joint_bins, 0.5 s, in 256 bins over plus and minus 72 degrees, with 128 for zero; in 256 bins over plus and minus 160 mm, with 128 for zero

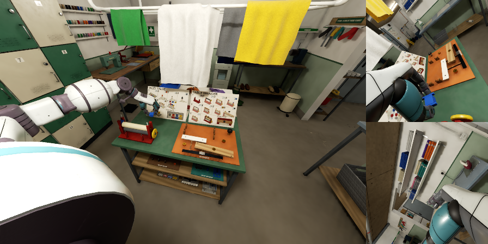R joints -29 20 50 136 52 -12 87, 396 -562 411, 91 39 15, 39 -92 3, 119, tips 21 -14 152, 30 130 154, 6 130 155. L joints -16 79 27 92 109 -55 -61, 565 664 258, 18 8 -98, -70 71 -7, 24, tips 22 -35 153, 31 -79 155, 6 -80 154. Torso joints 540. Base. Head 37 39. Camera 133 52 750, 62 47 -63, 61 -79 0

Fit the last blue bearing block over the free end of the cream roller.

129 128 129 129 128 127 128 255 128 128 128 128 128 128 128 128 128 111 158 108 107 183 127 84 18 128 128 128 128 128 128 128 128 128 126 128 128 128 128 128
